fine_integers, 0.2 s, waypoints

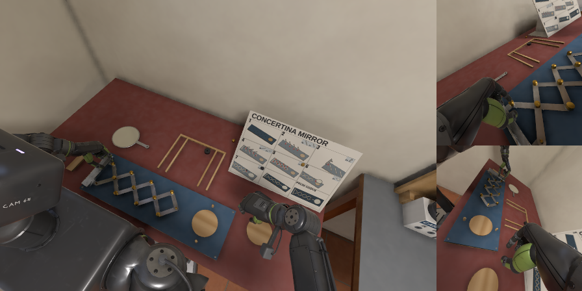R 288 -354 161, 0 0 -100, 33 94 0, 10, tips 15 29 125, 15 64 125, 7 43 74, -10 40 66, -21 39 59. L 266 254 60, -7 -33 -94, -95 31 -4, 12, tips 15 -29 124, 14 -69 127, 6 -44 74, -10 -40 66, -21 -39 59. Base. Camera 77 -300 838, 52 18 -84, 41 -91 6
28816,-35431,16140,-5321,-30959,-54,959,1505,2929,12453,1526,6446,12547,665,4328,7433,-988,3992,6572,-2139,3932,5948,26624,25405,6033,16698,-23261,3344,1249,1497,-2893,12412,1420,-6882,12710,592,-4403,7419,-993,-4010,6563,-2146,-3887,5925,0,0,0

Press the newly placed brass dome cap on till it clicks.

28847,-35445,16139,-5322,-30948,-57,982,1497,2883,12434,1518,6490,12532,652,4389,7353,-991,3991,6581,-2083,3861,5891,26585,25373,7904,16673,-23252,3307,1141,1502,-2882,12412,1472,-6567,12558,579,-4349,7363,-998,-4000,6564,-2103,-3890,5879,5,5,0
